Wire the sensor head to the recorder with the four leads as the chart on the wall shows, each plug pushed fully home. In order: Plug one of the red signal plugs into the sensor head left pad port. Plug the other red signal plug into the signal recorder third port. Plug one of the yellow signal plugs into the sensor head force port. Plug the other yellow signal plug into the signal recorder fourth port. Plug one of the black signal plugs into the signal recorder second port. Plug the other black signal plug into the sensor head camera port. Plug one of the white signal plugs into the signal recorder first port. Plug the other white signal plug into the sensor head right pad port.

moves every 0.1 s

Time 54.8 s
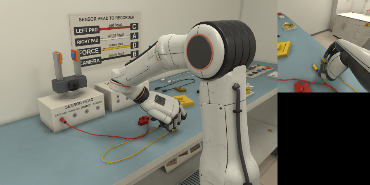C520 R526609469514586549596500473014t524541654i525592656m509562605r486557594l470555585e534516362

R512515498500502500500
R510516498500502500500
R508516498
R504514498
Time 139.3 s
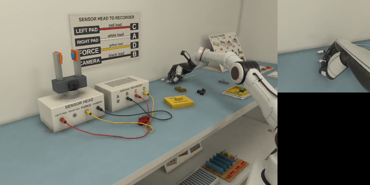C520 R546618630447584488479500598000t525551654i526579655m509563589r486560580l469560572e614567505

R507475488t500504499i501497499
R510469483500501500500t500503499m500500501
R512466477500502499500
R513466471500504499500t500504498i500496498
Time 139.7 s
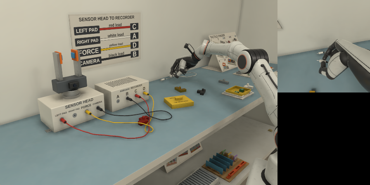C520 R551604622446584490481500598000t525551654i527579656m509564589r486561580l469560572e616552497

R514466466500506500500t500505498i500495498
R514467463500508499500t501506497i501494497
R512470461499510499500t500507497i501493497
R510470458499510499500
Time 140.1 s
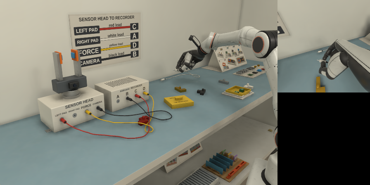C520 R556591607444583498496499600000t525551654i526579656m509564590r486561580l469560572e620532477

R505472456499510499500t500509496i501492496m500500499
R498473455499510498500
R488476455499510498500
R481479458499510499500
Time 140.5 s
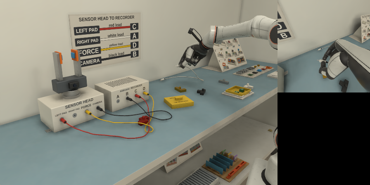C520 R554580588445583507512499599000t525551654i526579656m509564589r486561580l469560572e622520455

R474481459499510499500
R469483460499511498500
R466486463499511498500
R463488465499510499500
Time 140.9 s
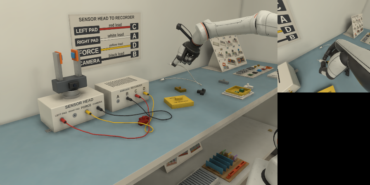C520 R543574574447584515527500596000t525551654i526579656m509564589r486561580l469560572e623516441

R461489467499510500500
R460491468500511500500
R460493467500511499500
R460495466499510499500
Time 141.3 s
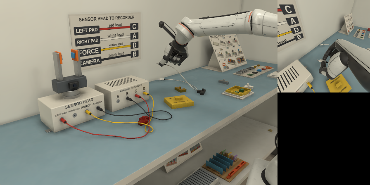C520 R525570557451584525545499589000t525551654i526579656m509564589r486561580l469560572e620516437

R462498466499510500500
R463501465500510500500
R464505463500511500500
R466508462499511500500
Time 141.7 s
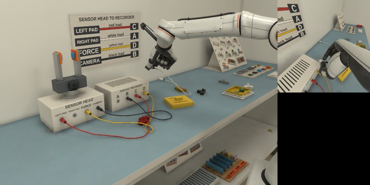C520 R510572542456584533560499580000t525551654i526579656m509564589r486561580l469560572e611517438

R468512462499510500500
R470516462500510500500
R473521461500511500500
R476524462500511500500
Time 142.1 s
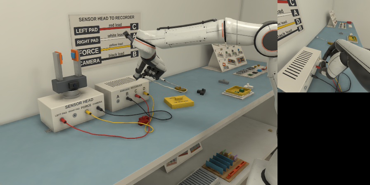C520 R498580525462584540572499569000t525551654i526579656m509564589r486561580l469560572e599521438

R478526463499511500500
R478529464499511500500
R479529469500509500500
R479530472500507500500
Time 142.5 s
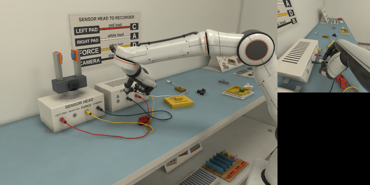C520 R490591512469584545581499559000t525551654i526579656m509564589r486561580l469560572e585528436

R481528481499505501500
R482527489499503501500
R485523498
R488518504
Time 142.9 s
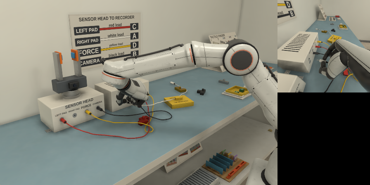C520 R481603507471584546584499554000t525551654i526579656m509564589r486561580l469560572e575535436

R492512507
R495508507
R497505504t501508497
Rt500505498i501494497
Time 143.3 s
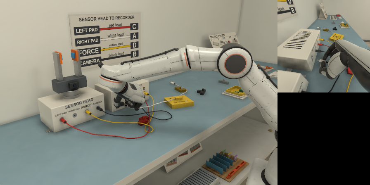C520 R479607509471584546584500554000t525551654i526579656m509564589r486561580l469560572e572538438

R501498501500500500500t500503499i501496498m500500501
Rl500499501
Rm500500502r500499501
Rl501499501
hold
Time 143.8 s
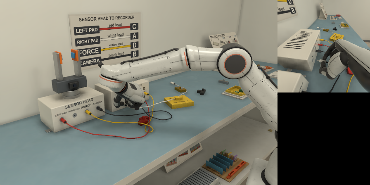C520 R479607509471584546584500554000t525551655i526579656m509564591r486560581l469558573e572538438

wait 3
R502499501
R503499501
hold
R501499501
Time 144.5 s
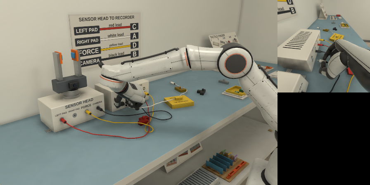C520 R479607510471584546584500554000t525551655i526579656m509564591r486560581l469558573e572538438

R501499501
hold
hold
R500499502499499500500
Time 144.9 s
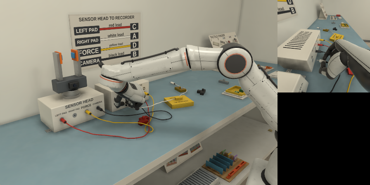C520 R479607510471584546584500554000t525551655i526579656m509564591r486560581l469558573e572538438

R498500505498497499500
R496500507498496499500
R496500507499497499500
R497500506
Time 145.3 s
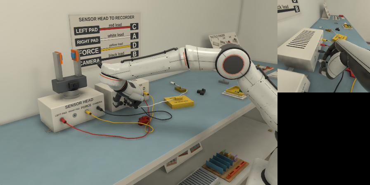C520 R477608513471586543581499558000t525551655i526579656m509564591r486560581l469558573e571539439

R497499504
R498498503
R499499503
hold
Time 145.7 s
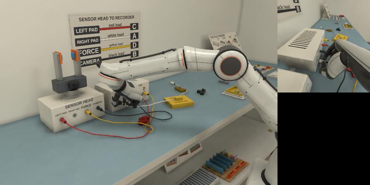C520 R476608514470586543581499558000t525551655i526579656m509564591r486560581l469558573e570540440

R500499502
hold
Rt501504498m500500501
Rt502505498i501495498m499500500
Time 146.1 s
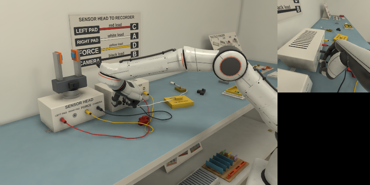C520 R475607514470585543581499558000t524551655i526579656m509564591r486560581l469558573e570541440

Rt502506497i501494497m500500499r500501499l500501500
Rt501505498i500495498l500501499
Rt501506498i500494497
Ri501493497
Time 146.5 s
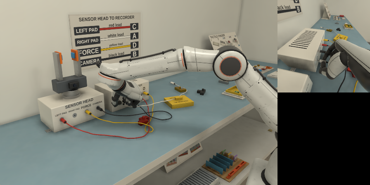C520 R475607514470585543581499558000t524551655i526579657m509564590r486561580l469559573e570540440

Rt502508497i502493496m500500499r499500499
Rt502509496i502491495
R500499501t503516492i503485491m500500501r500500501l501499501
Rt504523488i504478486r500500501
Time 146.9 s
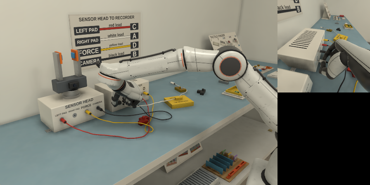C520 R475607514470585543581499558000t525551655i526579657m509563590r486561580l469559573e569541440

R500499502500499500500m500500501l501500500
R500499503500498500500t504524488m500500499r500500499
R500499504
R499499504499498500500t503524487r500501499
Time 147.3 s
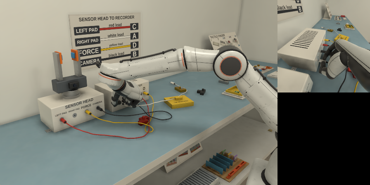C520 R475607515469585542580499560000t525552655i526579657m509563589r486561580l469559573e570540440

R498499505499498500500
R498498506500498500500
R496499507
R496499508
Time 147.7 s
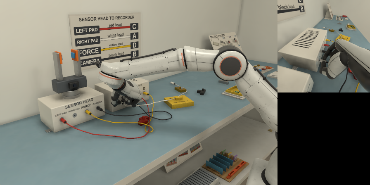C520 R474607516469586541579499562000t523552654i526579657m509563589r486561580l469559572e570541441

R495499508
R495499509
R495499509
hold
hold
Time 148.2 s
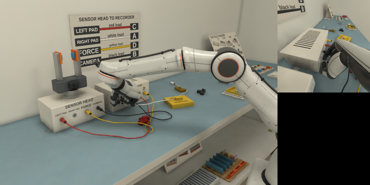C520 R473607517469586541579499562000t521553654i526580657m509563589r486561580l469559572e568542441

R500500503
R503500500
R504500498500499500500
R504499498
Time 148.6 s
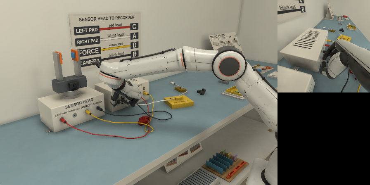C520 R473607517468586541578499562000t522552654i527579657m509563589r486561580l469559572e570541441

hold
hold
R502499500
R501499501t503518491i503483490
Rt501506497i501494497
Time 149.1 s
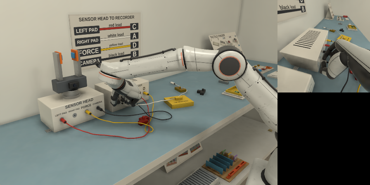C520 R473607516468586540578499563000t522552655i526579657m509563589r486561580l469559572e570541441

Rt500499500i500501500
Rt501498500
Rt501498500i500502500
Rt500497500i500503500
Rt500495500i499507500m500499503r500499502l500499502
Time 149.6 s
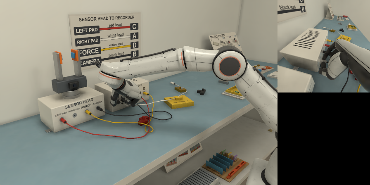C520 R473607516468586541578499563002t523549655i526582657m509563589r486561580l469559572e570541441

Rt501495500i499506499m500499508r500500505l500499504
Rt501499500i499503499m500499508r500497508l500498504
Rt501501500m500500509r500499504l501498508
Rm500500508r500496506l501498506
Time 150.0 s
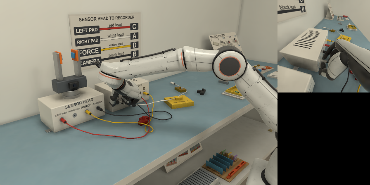C520 R473607516468586541578499563006t524547655i525587656m509562599r486559587l469556579e570541441

Ri500499500m500500507r500497505l500500504
Rm499500503l501500502
Rm499500502r500500503l501500502
Rr500501502
R502498499r500501502l500499502
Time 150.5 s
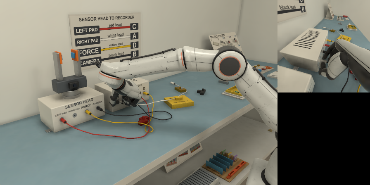C520 R473607516468586541578499563005t524547655i525586657m509562605r486557593l470556584e570541441

R506492495m500500501
R512485490
R518477485
R522473486t500497500i499503500
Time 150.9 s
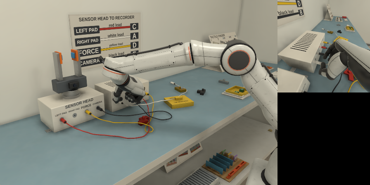C520 R477602512468585541578499563005t524547655i525586657m509561605r486557594l469555585e575536439

R528474499500501500500
R532480515t501498500
R534488529
R532496536499502500500
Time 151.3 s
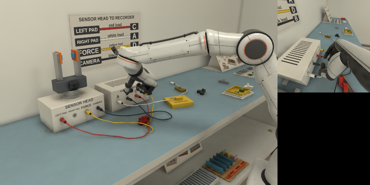C520 R490593518468585541578500562009t524545655i525589657m509562606r486557594l469555585e586527439

R532500538
R533499536501502500500
R535498535501502500500
R536499535
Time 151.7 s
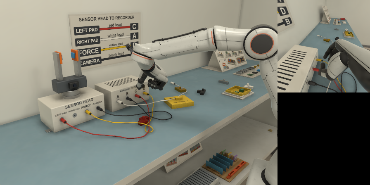C520 R504593534468585541580500561009t525545655i525589657m509562606r486557594l469555585e594524442

R535499535501502500500
R535498535
R535499535501502500500
R536499535
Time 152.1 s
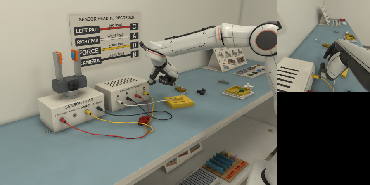C520 R519593550469585542581500559009t525545655i525589657m509562606r486557594l469555585e601522445

R536499534501502500500
R535498534501502500500
R534499535
R533499536501502500500
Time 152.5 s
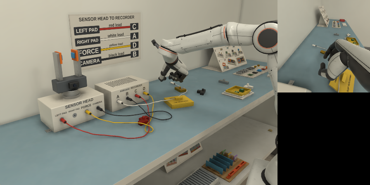C520 R534593566469585543582500558009t525545655i525589657m509562606r486557594l469555585e605521448

R529499539
R523498542501502500500
R515499546501502500500
R507499548501502501500
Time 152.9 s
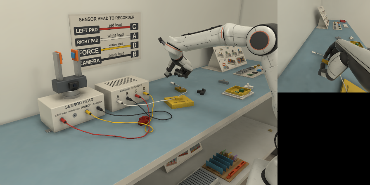C520 R545593587470585544583501556009t525545655i525589657m509562606r486557594l469555585e604524457

R501502549
R498505547502502500500
R499511544
R502518540
